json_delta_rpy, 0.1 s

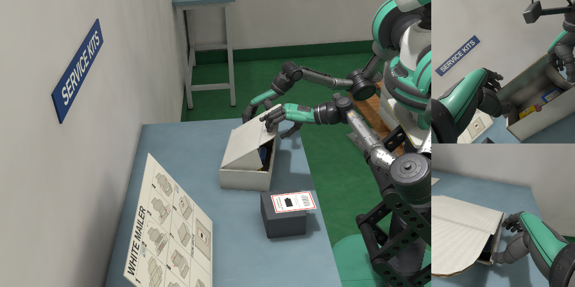R 506 -127 937, 9 43 -90, 96 -27 -3, 70, tips 15 4 124, 21 89 126, 4 89 125, -12 90 122, -27 91 109. L 463 50 1031, 60 -13 -79, -76 24 -61, 51, tips 15 -19 124, 21 -102 125, 4 -69 126, -12 -68 122, -28 -68 109. Base. Camera 595 1316 1830, 4 -83 -55, -100 0 -7

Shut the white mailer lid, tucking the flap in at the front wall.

{"left": {"position": {"x": 0.8, "y": 0.1, "z": 0.5}, "grip": 0.48, "thumb": {"thumb_x": 0.0, "thumb_y": -0.9, "thumb_z": 0.0}, "middle": {"middle_x": 0.0, "middle_y": 1.7, "middle_z": 0.1}, "ring": {"ring_x": 0.0, "ring_y": 1.6, "ring_z": 0.0}, "little": {"little_x": 0.0, "little_y": 1.5, "little_z": 0.0}}}
